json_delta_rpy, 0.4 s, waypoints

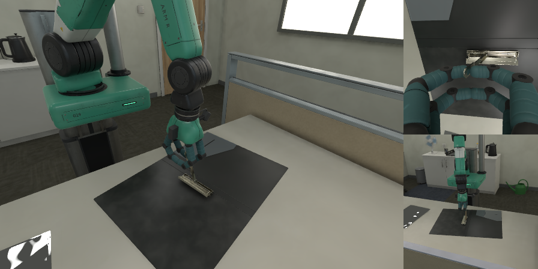R 404 149 83, -10 -3 -99, 97 22 -10, 0, tips 18 -9 131, 18 7 128, -18 5 129, -18 -5 129. Camera 788 -95 447, -67 54 -52, 61 79 3

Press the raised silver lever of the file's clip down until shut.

{"arm": {"position": {"x": -10.1, "y": 29.6, "z": 2.4}, "rotation": {"roll": -1.0, "pitch": 6.1, "yaw": 6.7}, "thumb": {"thumb_x": 0.0, "thumb_y": 16.1, "thumb_z": -12.3}, "index": {"index_x": 0.0, "index_y": -22.1, "index_z": -15.1}, "middle": {"middle_x": 0.0, "middle_y": -20.1, "middle_z": -15.8}, "ring": {"ring_x": 0.0, "ring_y": 21.0, "ring_z": -16.0}}}
